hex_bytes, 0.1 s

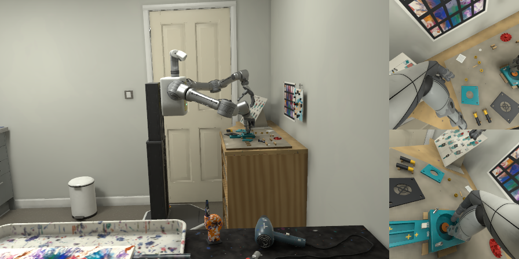R 391 495 2481, 1 100 0, 59 -1 81, 4, tips 16 36 134, 17 65 135, 7 47 80, -11 43 71. L 406 302 2733, -44 89 -12, -89 -45 -10, 104, tips 9 10 133, 25 -112 135, 7 -113 135, -11 -113 131. Base. Camera 1437, -1 18 98, 100 4 0

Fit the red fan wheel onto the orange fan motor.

7F3805778800800800F28800800800800800800800800800800800800800800800800800800000800800800800800800800800800800800800800800800
